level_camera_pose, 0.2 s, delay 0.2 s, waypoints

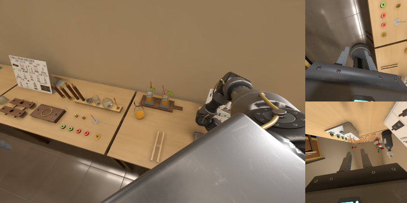R 527 696 234, 84 40 -37, 41 0 91, 28. L -568 452 122, 0 100 0, 70 0 71, 42. Base. Head -30 51. Camera 835, 0 78 63, 100 0 0
R632674309584540463541500591028 L358613280500600500570500571042 B500500500 E500500

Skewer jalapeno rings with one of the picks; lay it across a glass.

R645677297588526459542500591028 B500500501
